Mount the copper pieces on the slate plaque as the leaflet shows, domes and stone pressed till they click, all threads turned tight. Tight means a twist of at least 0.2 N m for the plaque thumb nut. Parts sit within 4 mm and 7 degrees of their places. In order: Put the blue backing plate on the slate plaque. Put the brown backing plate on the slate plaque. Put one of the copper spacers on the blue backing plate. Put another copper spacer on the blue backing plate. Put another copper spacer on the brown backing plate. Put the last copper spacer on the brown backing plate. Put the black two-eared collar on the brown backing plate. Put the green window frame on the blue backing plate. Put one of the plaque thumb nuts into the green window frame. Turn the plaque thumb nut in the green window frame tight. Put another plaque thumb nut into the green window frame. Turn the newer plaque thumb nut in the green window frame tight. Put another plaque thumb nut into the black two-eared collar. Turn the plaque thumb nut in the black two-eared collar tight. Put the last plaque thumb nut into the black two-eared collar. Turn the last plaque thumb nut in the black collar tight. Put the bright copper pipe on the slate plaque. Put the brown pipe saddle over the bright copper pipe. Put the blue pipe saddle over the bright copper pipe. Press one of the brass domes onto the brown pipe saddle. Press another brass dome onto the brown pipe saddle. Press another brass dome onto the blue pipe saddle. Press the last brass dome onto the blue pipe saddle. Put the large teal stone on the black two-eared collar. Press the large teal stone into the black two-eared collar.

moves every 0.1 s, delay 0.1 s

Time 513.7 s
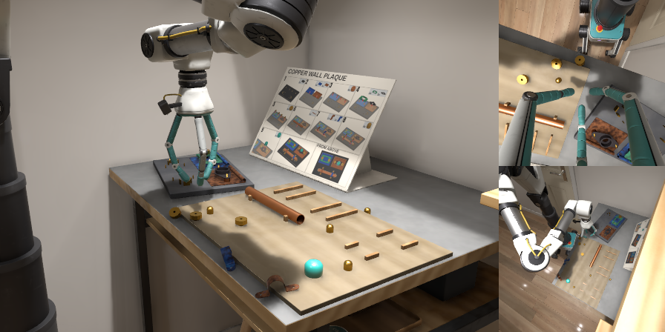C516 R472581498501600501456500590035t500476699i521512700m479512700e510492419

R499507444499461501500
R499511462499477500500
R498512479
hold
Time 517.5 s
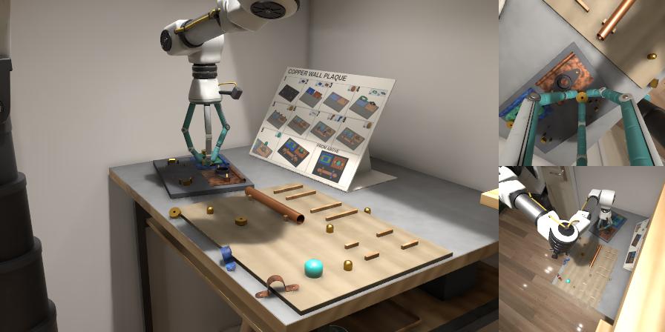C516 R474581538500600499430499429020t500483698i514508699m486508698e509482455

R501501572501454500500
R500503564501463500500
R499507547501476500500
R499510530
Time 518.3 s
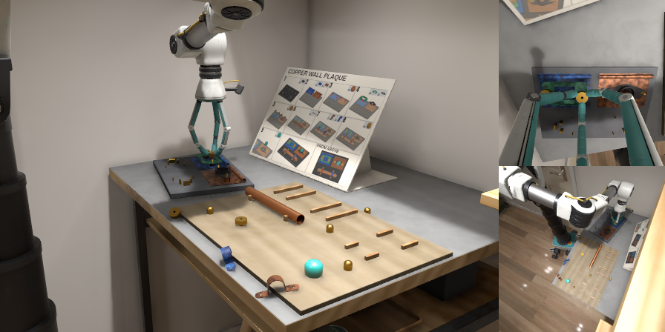C516 R474584567500600499481499402020t500483698i514508699m486508699e494482483

R499499500501500500500
hold
hold
R498499499
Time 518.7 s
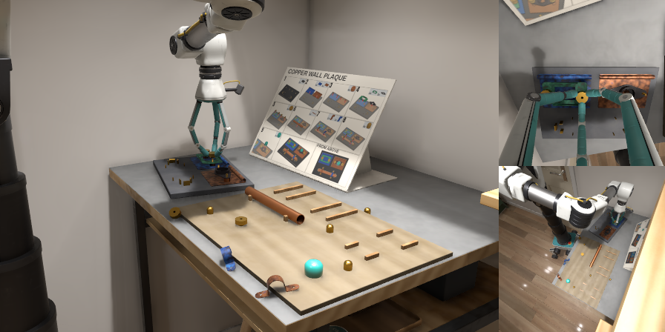C516 R474585567500600500481500402020t500483698i514508699m486508699e495482483

R498499499500499499500
R498501499500490500500i486493495
R499502499500480500500
R499503500500473500500
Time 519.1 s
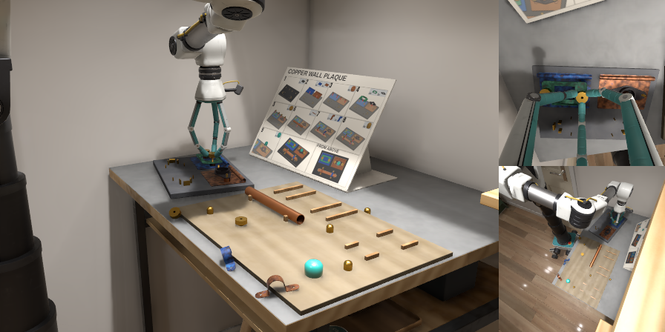C516 R474585567500600500491500400020t500483698i514508699m486508699e495482483

R499504500500471500500e499497503
R499504500500475500500
R499503500
R498502500500513500500
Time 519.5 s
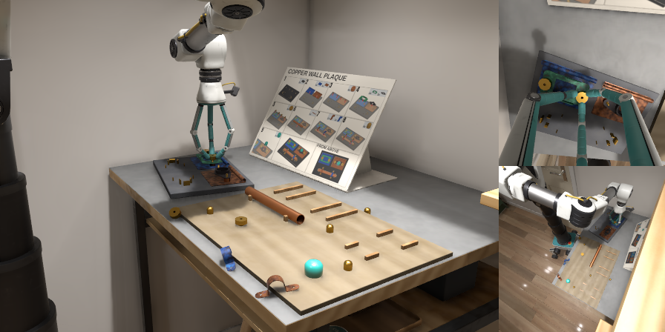C516 R474587567500600500520500402020t500483698i514508699m486508699e494482483

R499500500500542500500
R499499500500563500500
R499499500500572499500e499508496
R499499500500575499500
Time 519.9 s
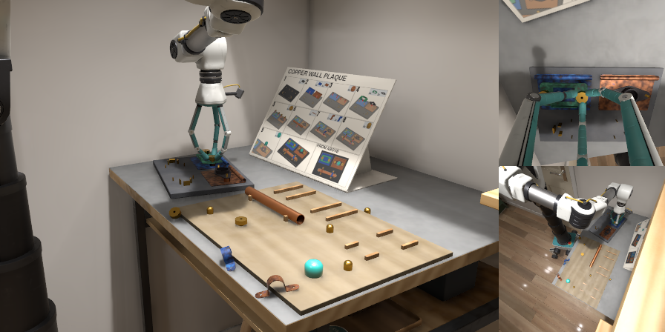C516 R474587567499600500472500404020t500483698i515506699m487509699e494484483

R499499500500575499500t500507498i485496494m512491495
R499500500500575500500
R499499500500575500500e498511496
R499499500500576500500i484497495m511490495
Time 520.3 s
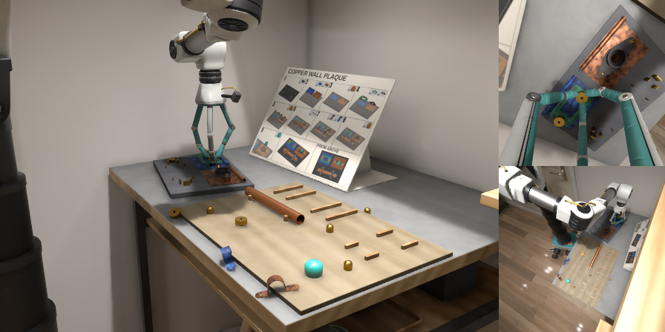C516 R474587567500600500404500471019t500484698i514506698m487509699e494488481

R499499500500576500500
R499499500500576500500
R499499500500576500500e496513497
R500499500500576500500
